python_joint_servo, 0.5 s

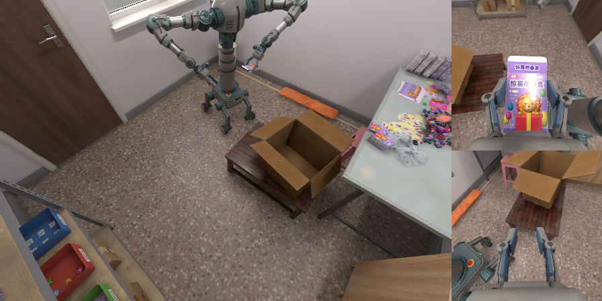R joints 61 107 -98 134 29 2 -144, 349 -350 809, 67 48 -57, 59 -81 0, 37. L joints 113 30 -137 132 -1 -13 -93, 346 -26 823, 8 -76 -64, -99 -12 2, 71. Torso joints 270. Base. Camera 1377 -941 1682, -46 31 -83, 56 83 -1
right.servo_j([1.061, 1.869, -1.707, 2.337, 0.502, 0.034, -2.522])
right.gripper.move(0.037)
left.servo_j([1.980, 0.530, -2.388, 2.304, -0.015, -0.230, -1.621])
left.gripper.move(0.071)
torso.move(0.270)
base.move(0.000, 0.000, 0.000)

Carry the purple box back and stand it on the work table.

left.servo_j([1.980, 0.530, -2.388, 2.303, -0.015, -0.229, -1.621])
left.gripper.move(0.066)
base.move(-0.001, 0.011, 0.011)
